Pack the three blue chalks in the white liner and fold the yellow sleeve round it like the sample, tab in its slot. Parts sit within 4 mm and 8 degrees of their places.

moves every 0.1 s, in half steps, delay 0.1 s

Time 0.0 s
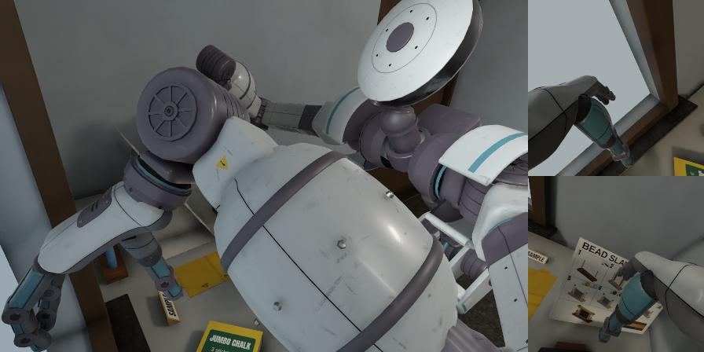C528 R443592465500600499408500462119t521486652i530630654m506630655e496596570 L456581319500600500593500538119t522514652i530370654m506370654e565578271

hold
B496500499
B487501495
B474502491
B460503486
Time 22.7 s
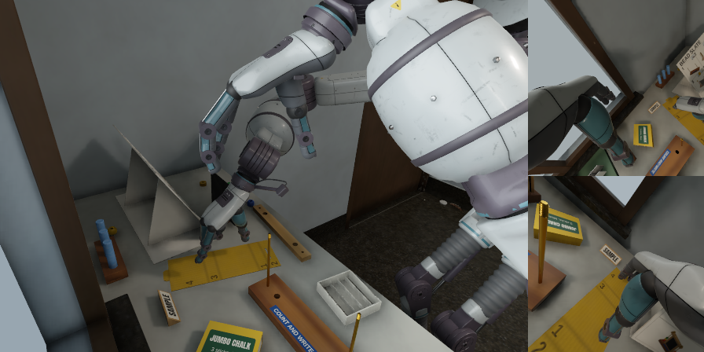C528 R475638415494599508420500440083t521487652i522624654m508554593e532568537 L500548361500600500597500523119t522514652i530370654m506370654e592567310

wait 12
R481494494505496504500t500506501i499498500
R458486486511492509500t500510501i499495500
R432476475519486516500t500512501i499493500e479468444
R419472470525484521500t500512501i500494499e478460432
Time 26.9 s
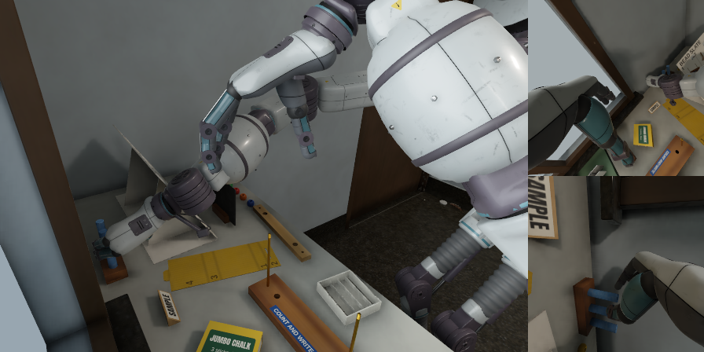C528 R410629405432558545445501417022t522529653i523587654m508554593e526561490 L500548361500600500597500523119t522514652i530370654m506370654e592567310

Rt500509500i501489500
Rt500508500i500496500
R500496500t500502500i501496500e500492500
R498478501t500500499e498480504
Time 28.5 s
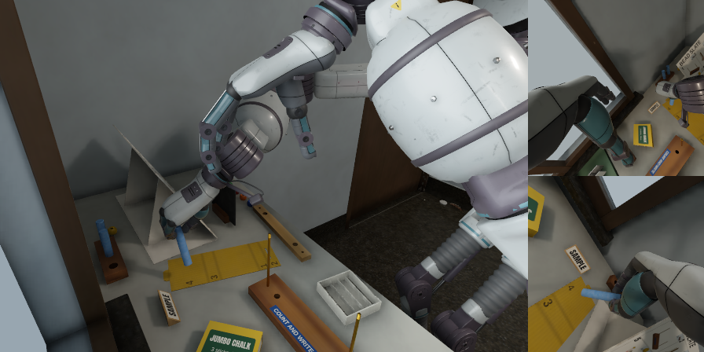C528 R453621410471589536421499438004t521540653i524574655m509554581e526555515 L500548361500600500597500523119t522514652i530370654m506370654e592567310

R610506526467508472500e522526591
R606506524470506475500m500501498e524526584
R600508521475504479500e525526576
R581506515481504484500e521520556
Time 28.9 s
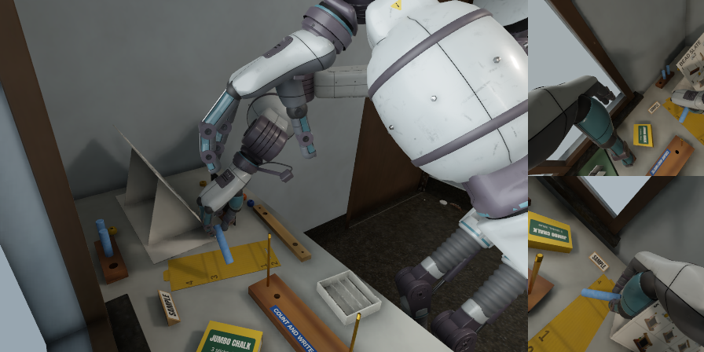C528 R476622414488598515418499443004t521540653i524574655m509555580e530559534 L500548361500600500597500523119t522514652i530370654m506370654e592567310

R564506510486504488500e515516538
R571510505486504488500e515518534
R587512504486506488500e518524534
R602514497485508489500e517528530
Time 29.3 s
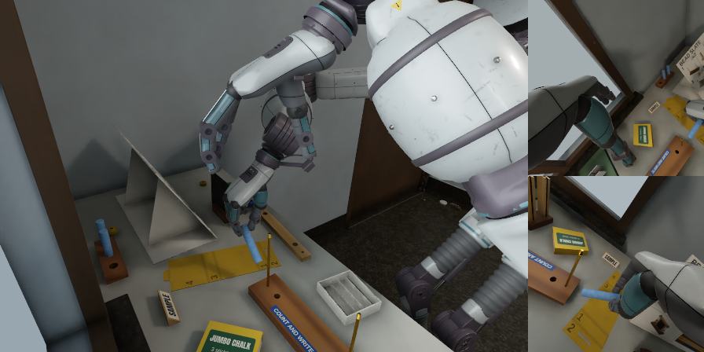C528 R492624416497600504417500445004t521540653i524574655m509556578e534563544 L500548360500600500597500523119t522514652i530370654m506370654e592567310

R607516491486508491500e513530518
R610520477486508491500e508536501
R604518466489510491500e502538486
R601518456487508489500e499542471
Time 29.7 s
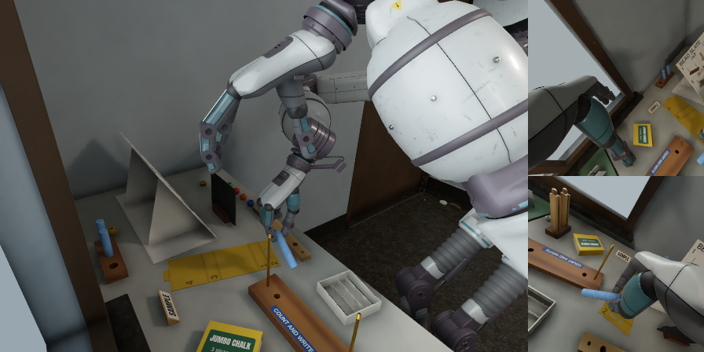C528 R514627414503600493413499450004t521540653i524574655m509556578e537570548 L500548361500600500597500523119t522514652i530370654m506370654e592567310

R597520446486508491500e496548461
R590520437483506490500e497552452
R582520435483504490500e499552451
R558526450487502492500e503546463
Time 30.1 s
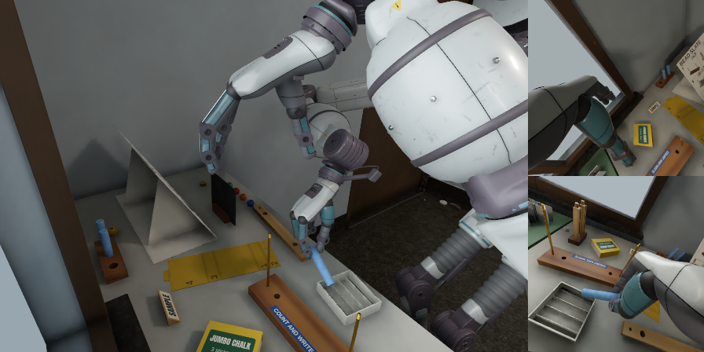C528 R534631403509598482411500455004t521540653i524574655m509556578e536579541 L500548361500600500597500523119t522514652i530370654m506370654e592567310

R533532471492502496500e506536478
R513522488
hold
R500500500t504513496
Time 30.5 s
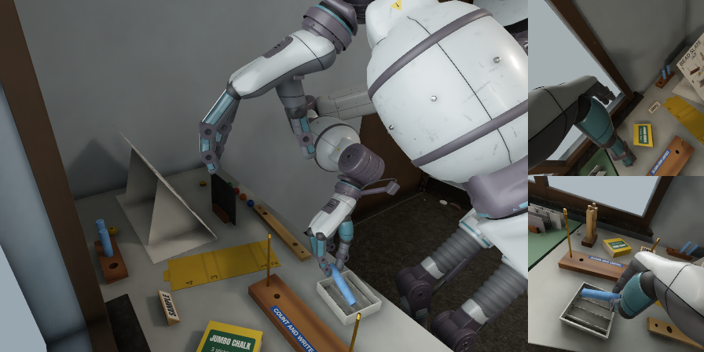C528 R543636396512596476410500457004t521540653i524574655m509556578e537587535 L500548360500600500597500523119t522514652i530370654m506370654e592567310

hold
hold
R497504492
R495506486
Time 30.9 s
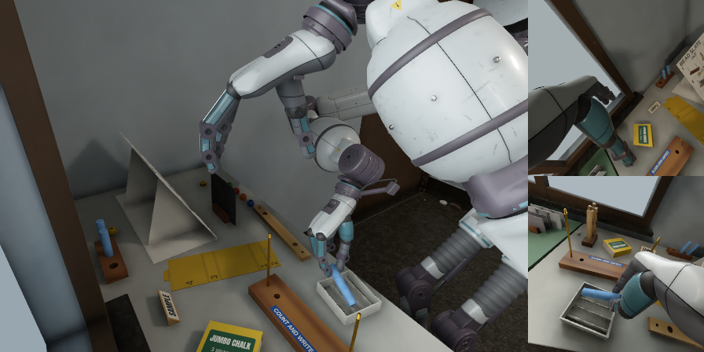C528 R543636396512596475410500456004t522540653i524574655m509556578e537587535 L500548360500600500597500523119t522514652i530370654m506370654e592567310

R499508481
R504506482
R505506486
R504504492
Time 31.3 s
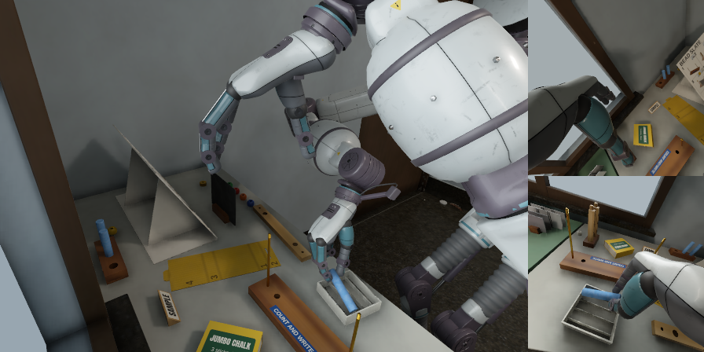C528 R543637392512596475410501456004t522540653i524574655m509556578e537588532 L500548360500600500597500523119t522514652i530370654m506370654e592567310

R502510496
R500514500
R500516503
R500512503
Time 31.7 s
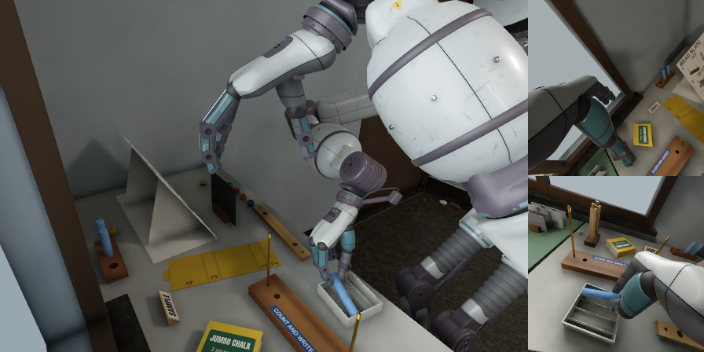C528 R543639391512596476410500456004t522540653i524574655m509556578e537590531 L500548361500600500597500523119t522514652i530370654m506370654e592567310

R500508503
hold
hold
hold
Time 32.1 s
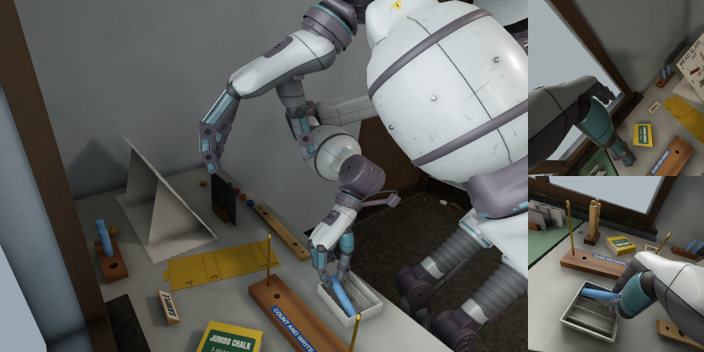C528 R543641392512596475410500456004t522540653i524574655m509556578e538591531 L500548361500600500597500523119t522514652i530370654m506370654e592567310

R502500499t501506498i501494498
R500500497t499500500i500499500
Rt500499500i500501500
R500496497
R501484494503500498500t501500500i500501500e490484490
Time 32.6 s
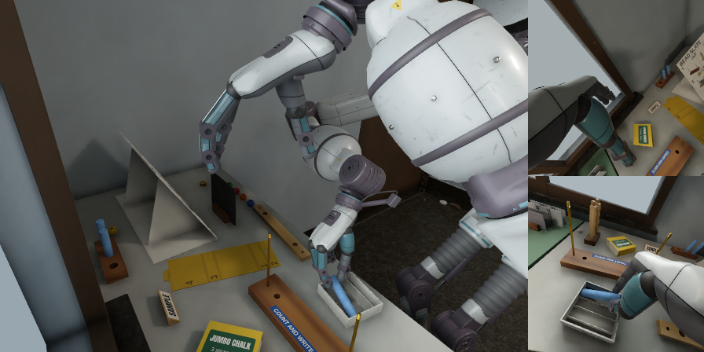C528 R543641391512596475410500456006t522538653i524575655m509556578e538591531 L500548361500600500597500523119t522514652i530370654m506370654e592567310

R506470491506498495500t501499500i500501500e484472477
R516462488513496488500t500495500i499506500m500500502e476462463
R529464492520494483500t500491500i499510500m500499506e474460454
R538474497523494481500t499489500i498512500m500497507
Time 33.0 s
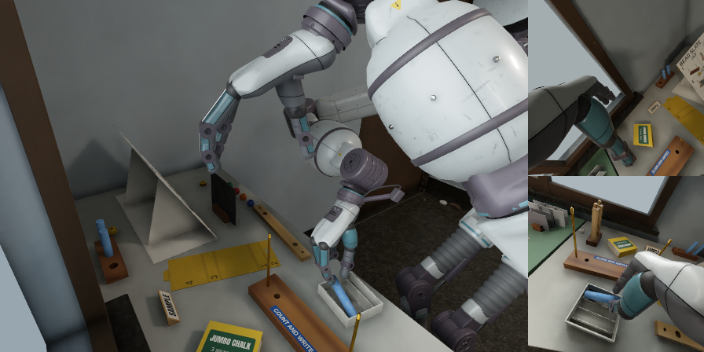C528 R545636390516597480411506456009t522537653i524577655m509556578e535586527 L500548361500600500597500523119t522514652i530370654m506370654e592567310

R538488505523494484500t499490500i498511500m500500507
R525506504515496489500i499507500m500500504
R508520501m500500503
R500530500m500500503
